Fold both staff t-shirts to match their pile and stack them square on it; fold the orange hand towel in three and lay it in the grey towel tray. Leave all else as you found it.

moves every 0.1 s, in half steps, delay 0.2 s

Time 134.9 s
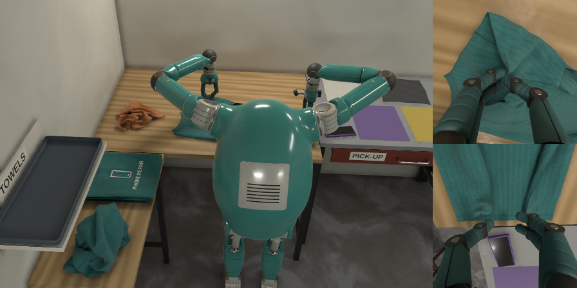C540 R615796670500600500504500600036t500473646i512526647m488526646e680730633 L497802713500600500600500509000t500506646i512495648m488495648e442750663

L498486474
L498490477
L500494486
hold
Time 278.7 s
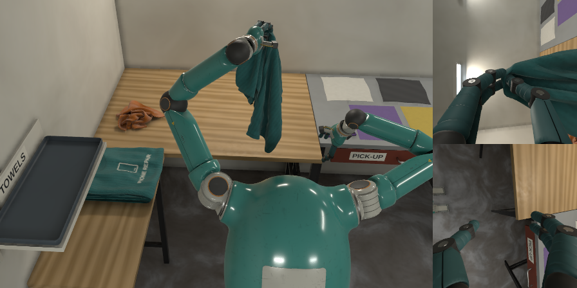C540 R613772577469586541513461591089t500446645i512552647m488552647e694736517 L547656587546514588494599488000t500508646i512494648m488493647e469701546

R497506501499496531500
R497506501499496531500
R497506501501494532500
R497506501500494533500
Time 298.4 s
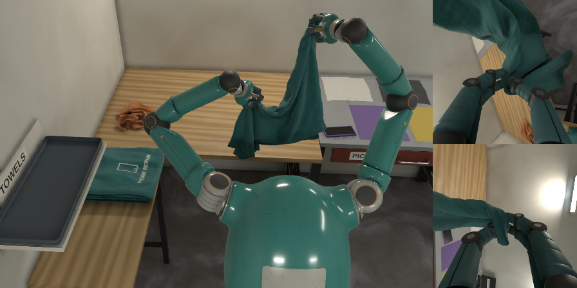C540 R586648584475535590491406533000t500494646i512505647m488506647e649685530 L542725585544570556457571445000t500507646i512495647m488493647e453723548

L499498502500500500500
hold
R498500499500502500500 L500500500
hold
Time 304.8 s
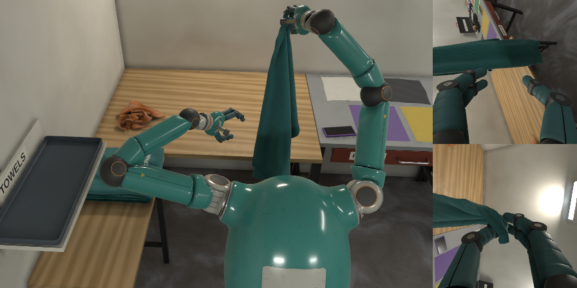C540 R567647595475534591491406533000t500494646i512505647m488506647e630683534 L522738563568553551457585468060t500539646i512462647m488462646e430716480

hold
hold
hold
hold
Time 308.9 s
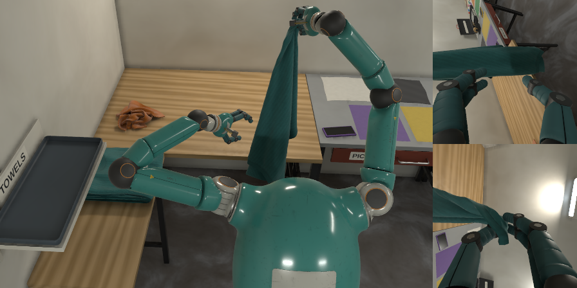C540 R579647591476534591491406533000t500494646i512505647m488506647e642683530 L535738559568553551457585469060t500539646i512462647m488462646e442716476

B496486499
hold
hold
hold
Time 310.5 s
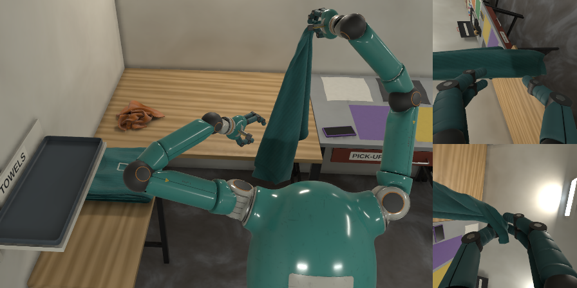C540 R587647588472533590479406528000t500494646i512505647m488506647e652684527 L541738557568553551457585469060t500539646i512462647m488462646e448716475

R508500491507484483500
R510500492508484481500
R508500491508484481500
R508500491508484481500
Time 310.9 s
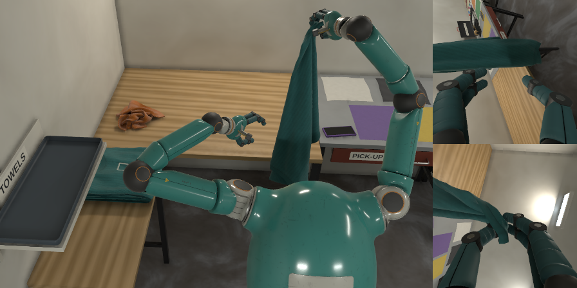C540 R588647586467532589467408521000t500494646i512504647m488506647e657685528 L541738557568553551457585469060t500539646i512462647m488462646e448716475

R509498489509484479500
R511500491510482478500
R510500492510482478500
R510500492510482478500
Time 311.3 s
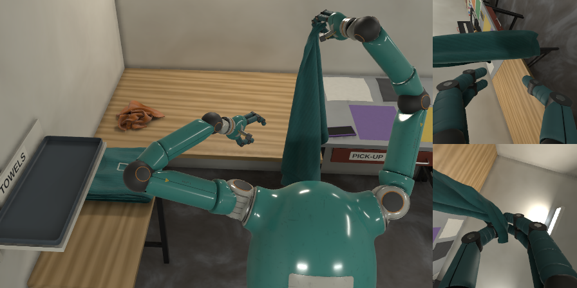C540 R590647584461531586449414508000t500494646i512504647m488506647e661687528 L541738557568553551457585469060t500539646i512462647m488462646e448716475

R508498491508482477500
R510498492508482477500
R511498491511480476500
R511500491511480476500
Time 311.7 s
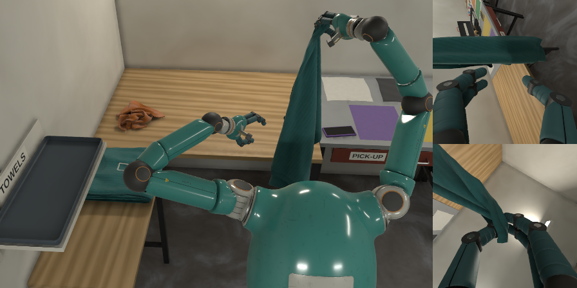C540 R592647582455533583435424495000t500494646i512504647m488506647e663688528 L541738557568553551457585469060t500539646i512462647m488462646e448716475

R510500492513480477500
R509500494513480480500
R510500492515478481500e523510498
R512500493517478482500
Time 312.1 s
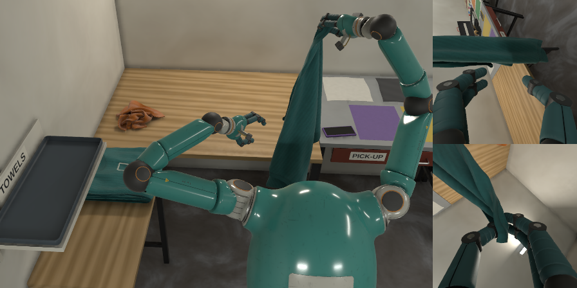C540 R594647580449533579426436479000t500494646i512504647m488506647e666690528 L541738557568553551457585469060t500539646i512462647m488462646e448716475

R512500493518478483500
R509500494517480482500
R508498496515480484500
R509498494515480484500
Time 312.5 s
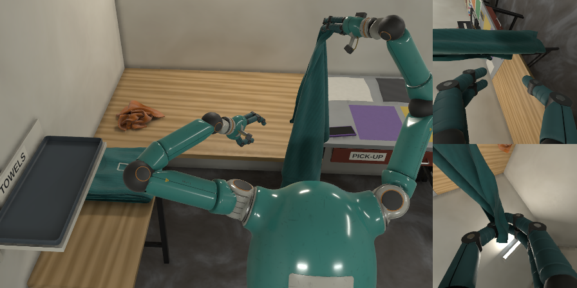C540 R596647579440531574423452458000t500494646i512504647m488506647e671692529 L541738557568553551457585469060t500539646i512462647m488462646e448716475

R509500494515480484500
R509500494515480484500
R508500496515480484500
R507500497515482484500
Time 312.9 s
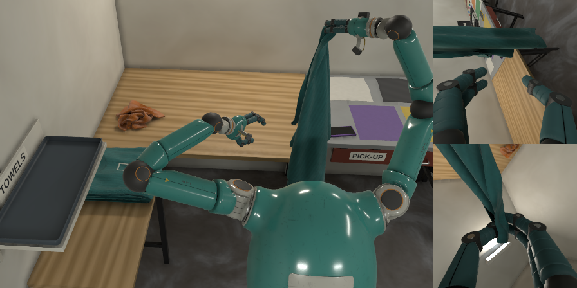C540 R598647577434531568425465444000t500494646i512503646m488506647e673695530 L541738557568553551457585469060t500539646i512462647m488462646e448716475

R507500497514482486500
R508498496512484486500
R508498496512484486500
R505498496513484487500
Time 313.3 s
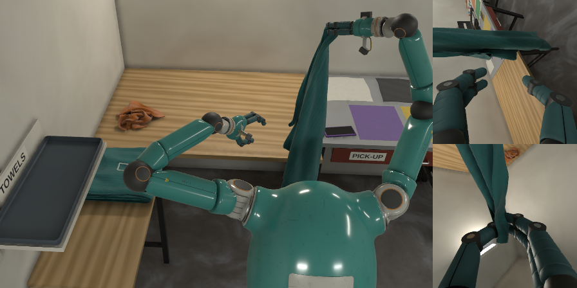C540 R600647576428532562432482430000t500494646i512503646m488506647e673696530 L541738557568553551457585469060t500539646i512462647m488462646e448716475

R504500498512486489500
R506500499509488489500
R506500499509488489500
R504498498508488491500
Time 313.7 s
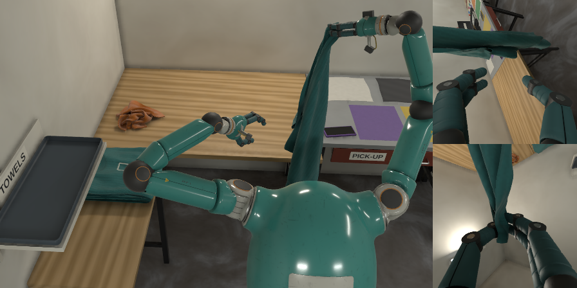C540 R601647576425533557438493422000t500494646i512503646m488506647e672696531 L541738557568553551457585469060t500539646i512462647m488462646e448716475

R503500499506494494500
R501500498
hold
hold
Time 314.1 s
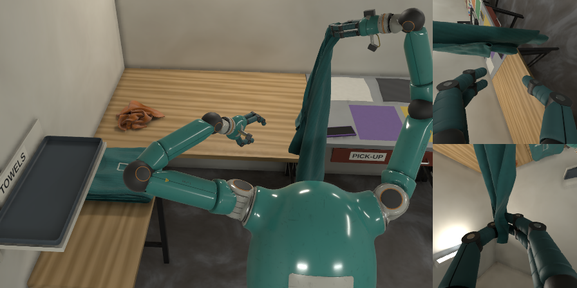C540 R601647575423534554443500418000t500494646i512503646m488506647e672696531 L541738557568553551457585469060t500539646i512462647m488462646e448716475

hold
hold
hold
hold
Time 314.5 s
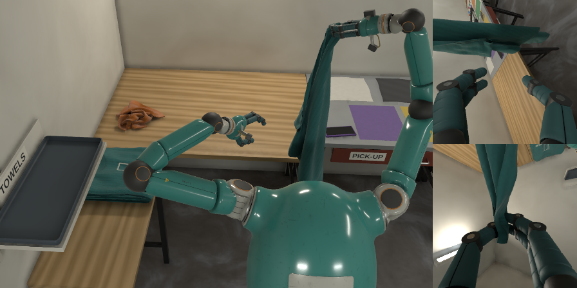C540 R601647575423534554442500418000t500494646i512503646m488506647e672696531 L541738557568553551457585469060t500539646i512462647m488462646e448716475

hold
hold
hold
hold
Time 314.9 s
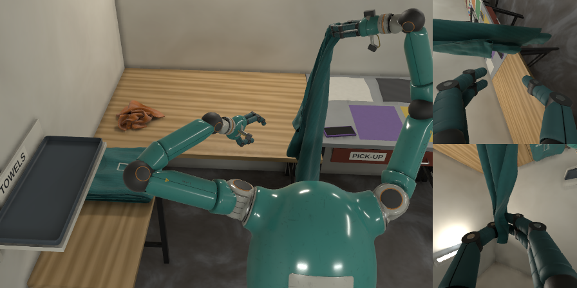C540 R601647575423534554442500418000t500494646i512503646m488506647e672696531 L541738557568553551457585469060t500539646i512462647m488462646e448716475

hold
hold
hold
hold
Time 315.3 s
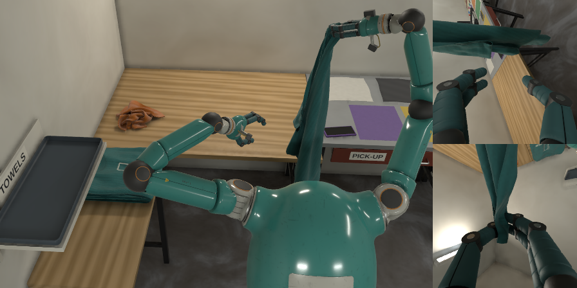C540 R601647575423534554442500418000t500494646i512503646m488506647e672696531 L541738557568553551457585469060t500539646i512462647m488462646e448716475

hold
hold
hold
hold
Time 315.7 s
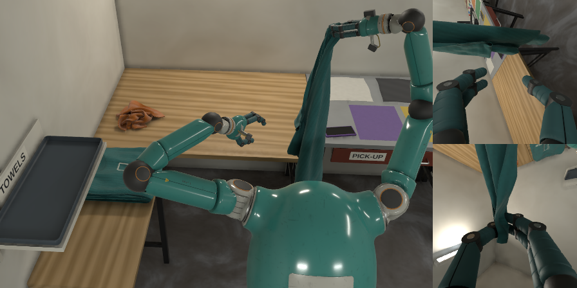C540 R601647575423534554442500418000t500494646i512503646m488506647e672696531 L541738557568553551457585469060t500539646i512462647m488462646e448716475

hold
hold
hold
hold
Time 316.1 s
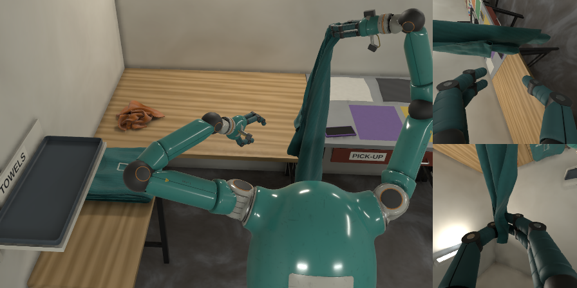C540 R601647575423534554442500418000t500494646i512503646m488506647e672696531 L541738557568553551457585469060t500539646i512462647m488462646e448716475

hold
hold
hold
hold
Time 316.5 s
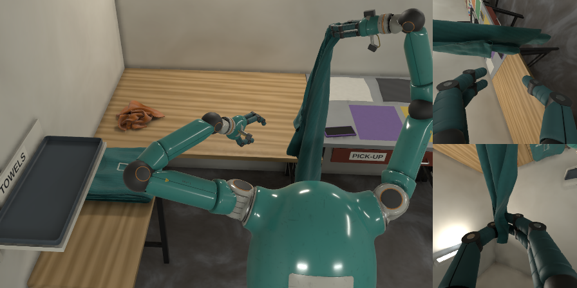C540 R601647575423534554442500418000t500494646i512503646m488506647e672696531 L541738557568553551457585469060t500539646i512462647m488462646e448716475

hold
hold
R499498494503496499500 L505506525501508498500t500498500i500503500m500503500
R498498492506492499500 L511512553503514495500t500495500
R498500492506490499500 L512520565502518494500t500498500m500502500
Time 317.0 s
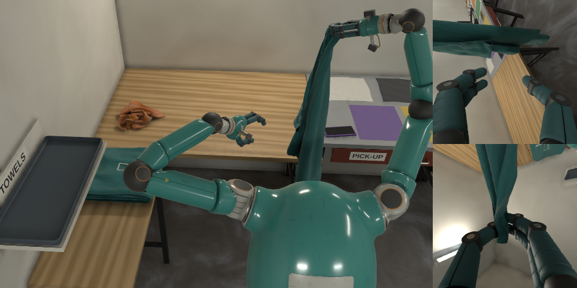C540 R601646575423534554443501418000t500494646i512503646m488506647e672696532 L541738558569553549457585470059t500539646i512462647m488462647e448717477

R498502489507488500500 L512524565502520494500t500494499i500504499m500504500
R498500484508488498500 L511528563504522493500t500501500i500501500m500501500
R498500484508488498500 L510532557506522492500t500501500
R497498486508486498500 L505538547504524491500m500499500
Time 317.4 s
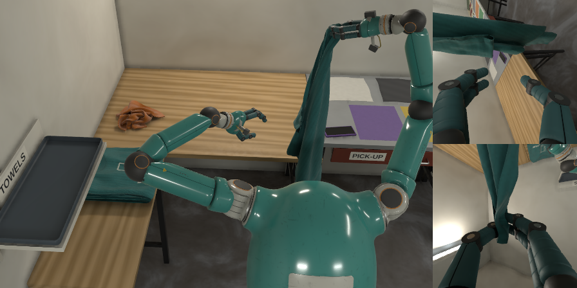C540 R601647573419532549449505414000t500494646i512503646m488506647e673698532 L544742570577549540457587477052t500535645i512465646m488465647e446723496

R497500486510486499500e507506500 L502540533503524492500
R498500489507490500500 L502530516504516493500
R500500493503494499500 L501518503503508495500
R500498493503496499500 L498512499502504497500
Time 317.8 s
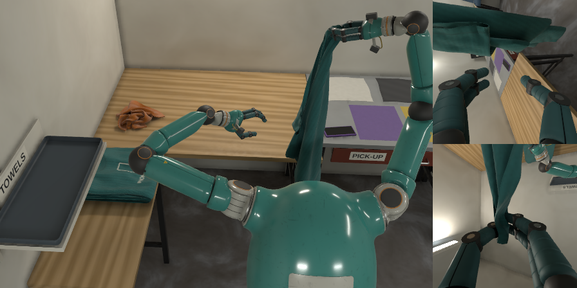C540 R600647570415530544458511410000t500494646i512503646m488506647e674700533 L545750579586543527460590486054t500536646i512465647m488465647e447728506

L498512499501502496500
R499500497502498501500 L498514499502502494500
R499500497502496501500 L498512499502502494500
R499500497503496499500 L498512499501502496500
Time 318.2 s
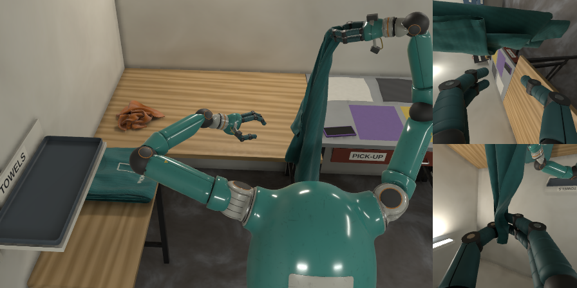C540 R600647569414529542460513409000t500494646i512503646m488506647e674700533 L545753579589538525463592489054t500536646i512465647m488465647e446729505

R499500497 L501514498502504497500e497516505
R499498497501498498500 L504516498502504497500e496526507
R501498496503496499500 L499516497501502496500e493534503
R499500494503496499500 L495518497501502491500e489544498
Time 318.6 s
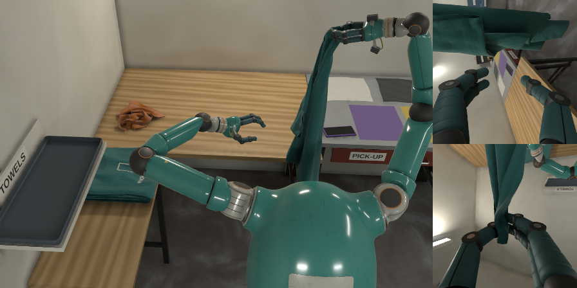C540 R600647568413529541462514409000t500494646i512503646m488506647e674700533 L545755579590536524466593491054t500536646i512465647m488465647e446731506

R498500492504494501500 L492530494503504488500e489554498
R497500491504492501500 L491542492503506485500e489568498
R498500492506492499500 L491546492503506485500e487578494
R498498489507490497500 L489554491505508482500e491606489
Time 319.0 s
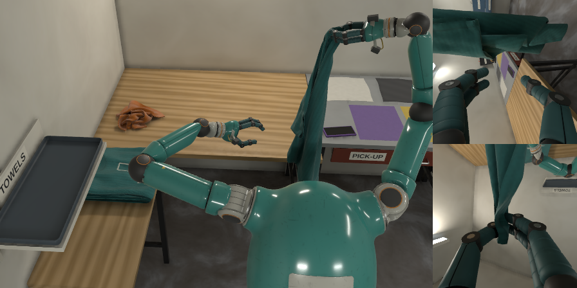C540 R600647566412528537466516407000t500494646i512503646m488506647e675701534 L544762577594527522474596493054t500536646i512465647m488465647e444743505

R497498486508486498500 L487566487507510476500e501646484
R497502486508486498500 L487574484505510470500e515666474
R497500486507488500500 L489566488505506470500e529654467
R499500487507490500500 L492558487505502470500e541640463
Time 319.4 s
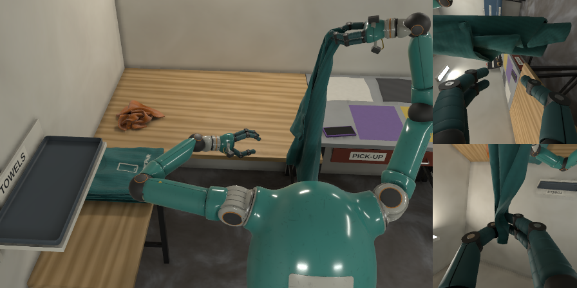C540 R599647563409527531475522406000t500494646i512503646m488506647e674702535 L541774575598509517491600498054t500536646i512465647m488465647e444771502

R499498487507490500500 L493552488504500469500e550626464
R498500489506490499500 L495548489504500469500e559612465
R497500491506492499500 L494544491504500472500e566600469
R498498492506492499500 L494538491506502473500e567586475
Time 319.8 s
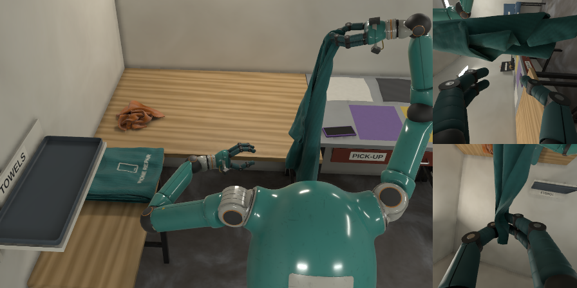C540 R599647561407526526481526405000t500494646i512503646m488506647e674703536 L539784573598489516511599502054t500536646i512465647m488465647e455799494

R500500493506492499500 L496534492503502473500e569576479
R498498492504494501500 L496528495502500475500e567564482
R499500494504494501500 L496526495503500478500e566554486
R501500496504494501500 L498520496504500479500e560544489
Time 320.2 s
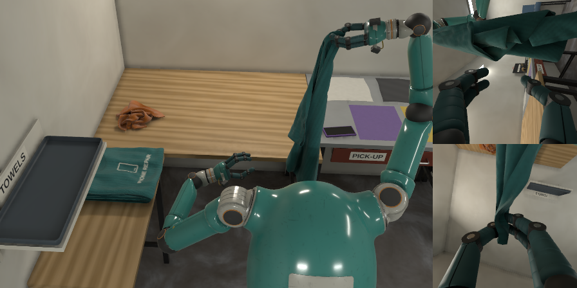C540 R598647559406526521487530406000t500494646i512503646m488506647e673703536 L538792571593466515533594505054t500536646i512465647m488465647e469816489

R499498497503494499500 L499514497503500481500e552534494
R499500497503496499500 L499512497502500487500e537524495
L499506497502500494500
hold
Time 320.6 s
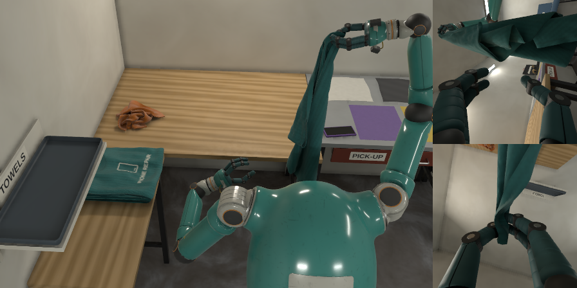C540 R598647558405526518491532406000t500494646i512503646m488506647e673703537 L537796570588454514545589507054t500536646i512465647m488465647e480823487

L500498500
hold
hold
hold
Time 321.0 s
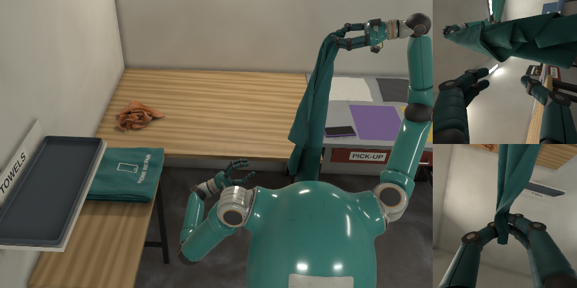C540 R598647558405526518491533406000t500494646i512503646m488506647e673704537 L537796570587453514546588508054t500536646i512465647m488465647e481824487

hold
hold
hold
hold
hold
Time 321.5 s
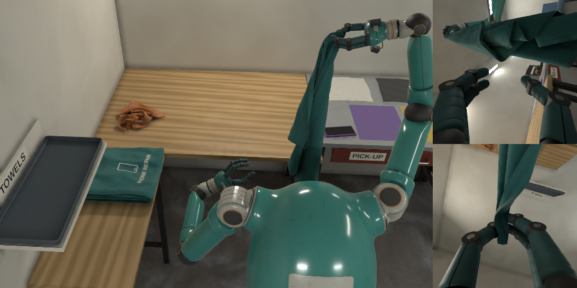C540 R598647558405526518491533406000t500494646i512503646m488506647e673704537 L537796570587453514546588508054t500536646i512465647m488465647e481824487

hold
hold
hold
hold
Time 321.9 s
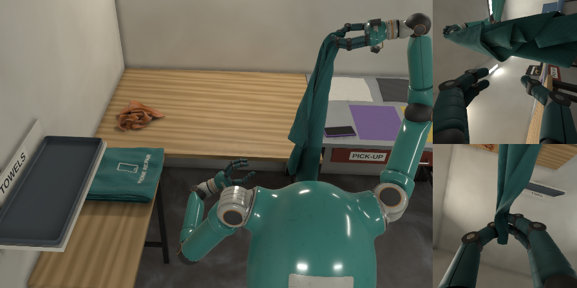C540 R598647558405526518491533406000t500494646i512503646m488506647e673704537 L537796570587453514546588508054t500536646i512465647m488465647e481824487

hold
L514498500499506494500e519508510
L531494501498512492500e541518522
L542492501498516489500
L548492500499520487500
L552490501500522486500
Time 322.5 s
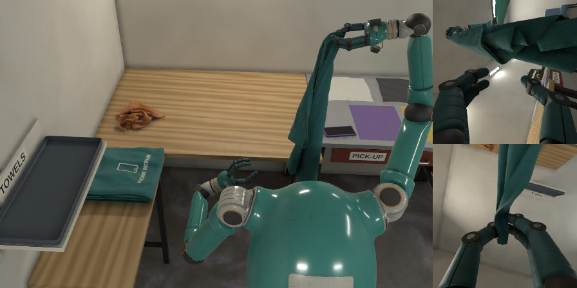C540 R598647558405526518491533406000t500494646i512503646m488506647e673704537 L544795570585447506553585502054t500536646i512465647m488465647e487827491

L554490502500522486500
L555488500498522484500e553508535
L556488499498522484500e565510533
L555490500498520484500
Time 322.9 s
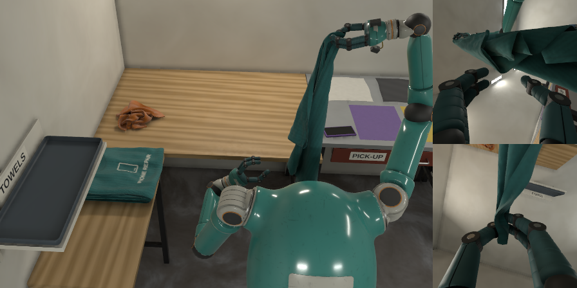C540 R598647558405526518491533406000t500494646i512503646m488506647e673704537 L554792570579439495561579494054t500536646i512465647m488465647e497828499

L550492500499520487500
L543492500500518488500
L536494500499514490500
L522496500
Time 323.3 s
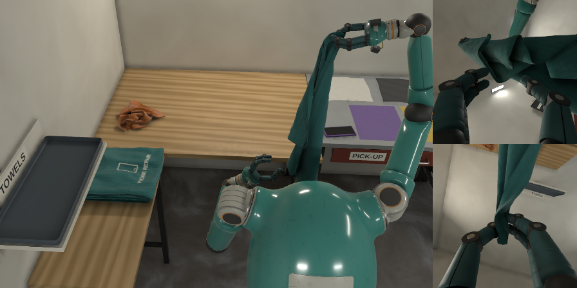C540 R598647558405526518491533406000t500494646i512503646m488506647e673704537 L564790569571431484567572484054t500536646i512465647m488465647e508829506

hold
L500500500500500500500
hold
hold
hold
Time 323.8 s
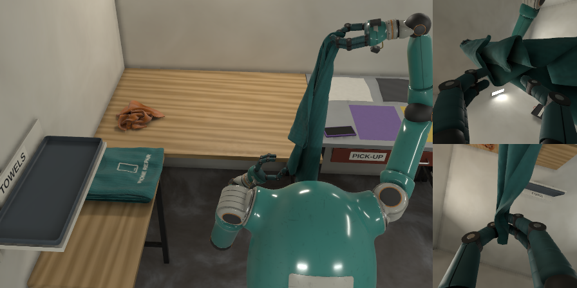C540 R598647558405526518491533406000t500494646i512503646m488506647e673704537 L567790569568429482568571481054t500536646i512465647m488465647e510829507

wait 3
L508492498t500498500i500501500m500501500
L518482498t500494499i500505499m500504499
L527476496t500497500i500502500m500502500
L529474495t500492498i500506499m500506499
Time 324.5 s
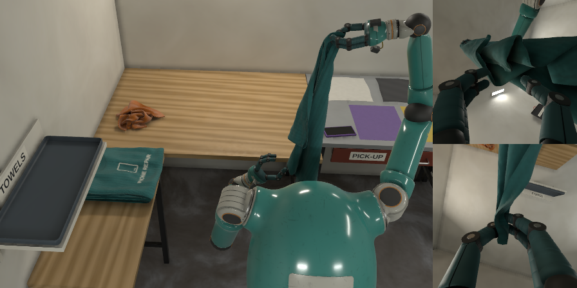C540 R598647558405526518491533406000t500494646i512503646m488506647e673704537 L569788569568429482568571481052t500535646i512466647m488466646e511829507

L530474494t500502500i500499500m500500501
L533472493i500499500
L532472495t500504501
L529472495m500499500
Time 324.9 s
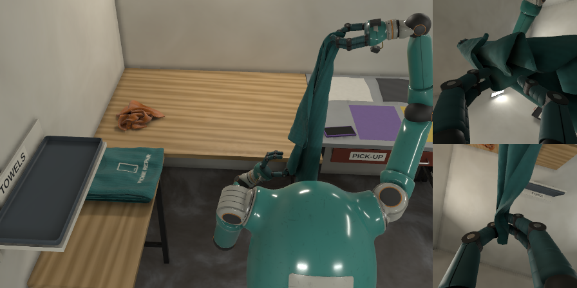C540 R598647558405526518491533406000t500494646i512503646m488506647e673704537 L575783568568429482568571481045t500531645i512469646m488469646e515829507

L527476496e507498504
L522480495
L512488496
hold
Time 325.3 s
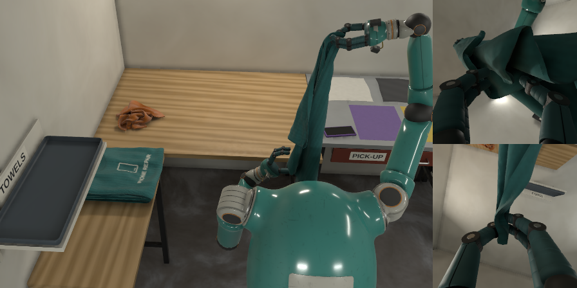C540 R598647558405526518491533406000t500494646i512503646m488506647e673704537 L581777567568429482568571481049t500534645i512467646m488467647e517829508

hold
hold
hold
hold
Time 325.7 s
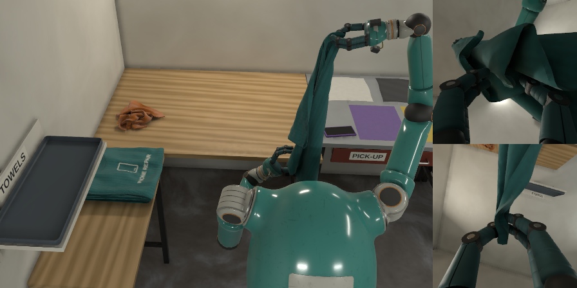C540 R598647558405526518491533406000t500494646i512503646m488506647e673704537 L582776567568429482568571481050t500534645i512467646m488467647e517829508

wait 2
L504498501
L509494501
L513492499
L514490497
L511492498
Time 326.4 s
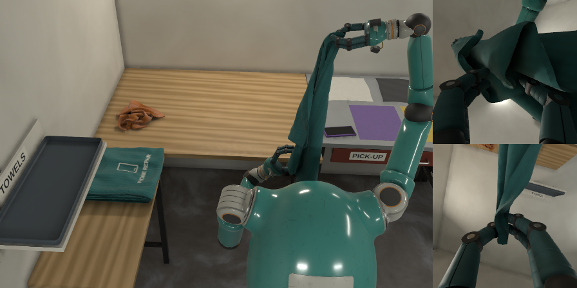C540 R598647558405526518491533406000t500494646i512503646m488506647e673704537 L584775567568429482568571481050t500534645i512467646m488467647e518829508

L508492498503498499500
hold
L503498499500500500500
hold
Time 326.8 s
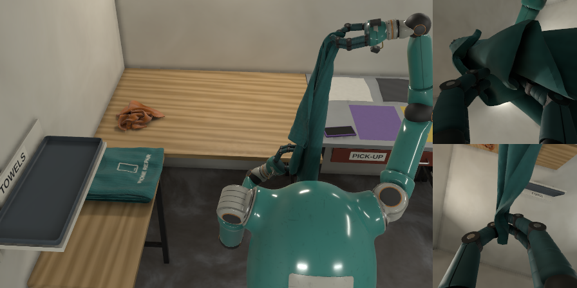C540 R598647558405526518491533406000t500494646i512503646m488506647e673704537 L586774566568429481568571483050t500534645i512467646m488467647e519829509

L500500500
hold
hold
Lt500495500i500505500m500505500
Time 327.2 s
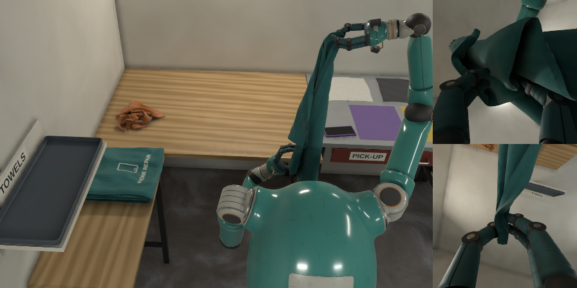C540 R598647558405526518491533406000t500494646i512503646m488506647e673704537 L586774566568429482568571482049t500534645i512467646m488467647e519829509

hold
Lt500495500m500505500
Lt500495500i500505500m500505500
Lt500495500i500505500m500505500
Lt500495500m500505500
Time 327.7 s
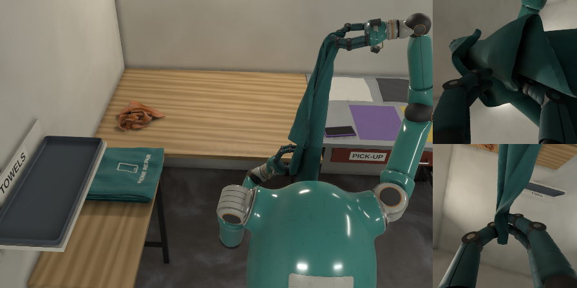C540 R598647558405526518491533406000t500494646i512503646m488506647e673704537 L586774566568429482568571482037t500528646i512473646m488473647e519829509

Lt500495500i500504500m500505500
Lt500495500i500504500m500505500
Lt500495500i500504500m500505500
Lt500495500i500504500m500505500
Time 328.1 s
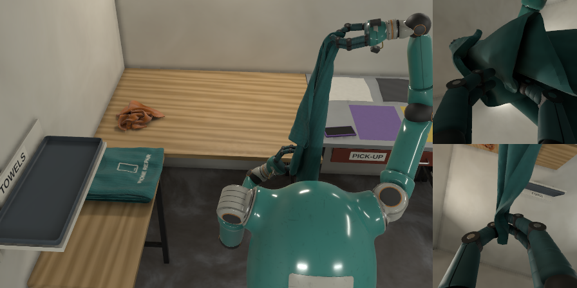C540 R598647558405526518491533406000t500494646i512503646m488506647e673704537 L586774566568429482568571482026t500522645i512478646m488479647e519829509

Lt500495500i500504500m500505500
Lt500495500i500504500m500505500
Lt500495500i500504500m500505500
Lt500495500i500504500m500505500
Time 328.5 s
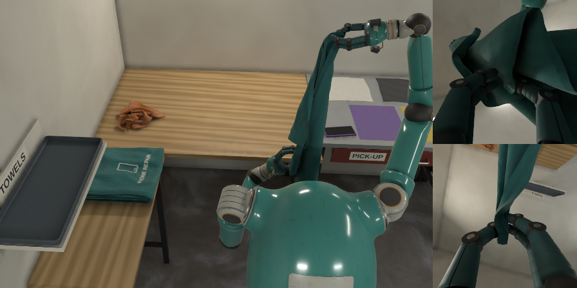C540 R598647558405526518491533406000t500494646i512503646m488506647e673704537 L586774566568429482568571482015t500516645i512482646m488484647e519829509

Lt500495500i500504500m500505500
Lt500495500i500504500m500505500
Lt500495500i500504500m500506500
Lt500495500i500504500m500506500
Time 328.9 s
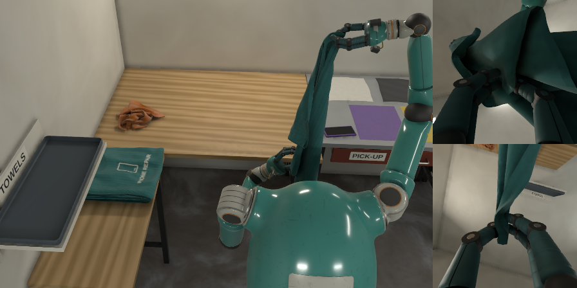C540 R598647558405526518491533406000t500494646i512503646m488506647e673704537 L586774566568429482568571482006t500511646i512486646m488489647e519829509

Lt500495500i500504500m500506500
Lt500495500i500505500m500506500
Lt500494499i500505500m500507499
Lt500494499i500505500
